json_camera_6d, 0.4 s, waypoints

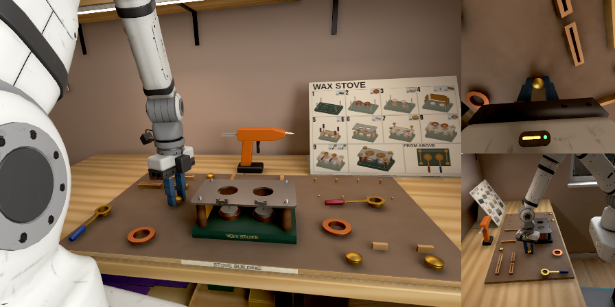R -134 110 684, 6 95 30, 52 -28 80, 24. Base. Camera 329, -6 -95 -30
{"arm": {"position": [-0.134, 0.110, 0.684], "rotation": [-0.851, -0.110, 0.513, 0.522, -0.283, 0.805], "gripper": 0.024}, "base": [0.000, 0.000, 0.000]}

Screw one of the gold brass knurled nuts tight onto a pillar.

{"arm": {"position": [-0.115, 0.033, 0.647], "rotation": [-0.988, 0.007, 0.157, 0.147, -0.305, 0.941], "gripper": 0.000}, "base": [0.000, 0.000, 0.000]}
